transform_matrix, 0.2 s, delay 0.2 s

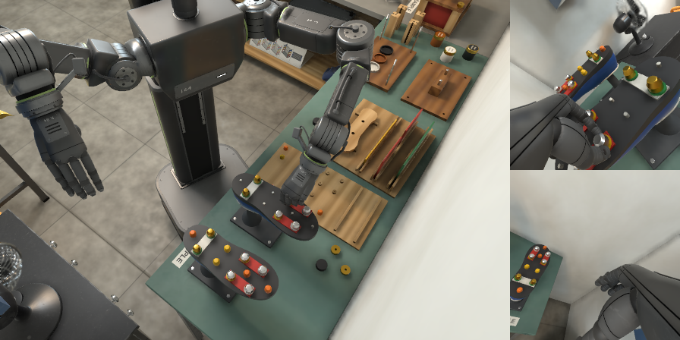R 434 -368 476, 0 0 -100, 100 0 0, 81, tips 13 -10 103, 18 89 104, 3 90 105, -11 90 102, -24 88 86. L 555 11 198, 0 1 -100, -29 96 1, 7, tips 13 -25 105, 14 -52 105, 5 -37 54, -8 -34 48, -18 -34 44. Base. Camera 891 -315 1015, -47 30 -83, 52 85 2
right matrix: 0.000 1.000 -0.002 0.434 1.000 0.000 0.002 -0.368 0.002 -0.002 -1.000 0.476; gripper: 0.081; thumb: 0.013 -0.010 0.103; index: 0.018 0.089 0.104; middle: 0.003 0.090 0.105; ring: -0.011 0.090 0.102; little: -0.024 0.088 0.086
left matrix: -0.956 -0.292 -0.001 0.555 -0.292 0.956 0.014 0.011 -0.004 0.014 -1.000 0.198; gripper: 0.007; thumb: 0.013 -0.025 0.105; index: 0.014 -0.052 0.105; middle: 0.005 -0.037 0.054; ring: -0.008 -0.034 0.048; little: -0.018 -0.034 0.044
base: 0.000 0.000 0.000

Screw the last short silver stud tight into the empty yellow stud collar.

left matrix: -0.315 -0.949 -0.002 0.554 -0.949 0.315 0.004 0.012 -0.004 0.003 -1.000 0.199; gripper: 0.014; thumb: 0.013 -0.020 0.105; index: 0.014 -0.057 0.105; middle: 0.005 -0.037 0.055; ring: -0.008 -0.034 0.049
